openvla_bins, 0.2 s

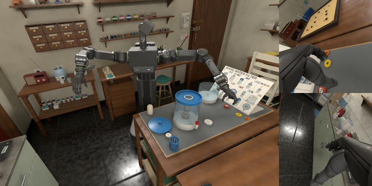R -382 -24 937, 6 86 51, -13 51 -85, 81, tips 13 -10 103, 18 89 104, 3 90 105, -11 90 102, -24 88 86. L 699 72 1092, 6 86 51, -85 -22 48, 59, tips 13 -3 105, 20 -74 105, 6 -75 106, -8 -34 56, -18 -33 50. Base. Camera 1570, -7 -85 -52

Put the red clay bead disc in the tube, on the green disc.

128 128 128 128 128 128 255 128 128 128 128 128 128 128 128 128 128 128 128 128 128 128 145 132 158 127 105 113 186 128 128 128 128 128 128 128 128 128 128 128 128 128 128 128 128 128 128
